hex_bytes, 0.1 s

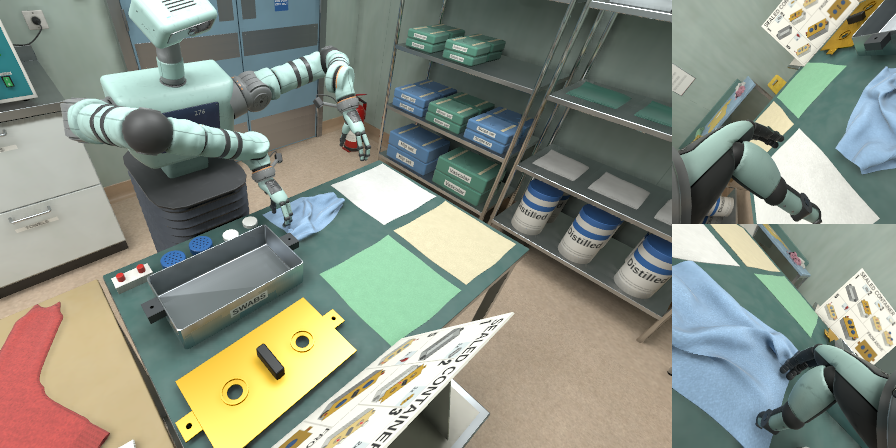R -118 653 790, 1 100 -1, 64 -1 -77, 56, tips 13 5 105, 18 73 105, 3 73 105. L 82 519 953, -1 100 -1, -62 0 78, 81, tips 13 10 103, 18 -89 104, 3 -90 105. Base. Camera 1517, 4 65 76, 100 -6 0

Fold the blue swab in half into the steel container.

8008008008008008004FB8008008008008008008008008008467EE8287FD7F5816000800800800800800800800800800800800800
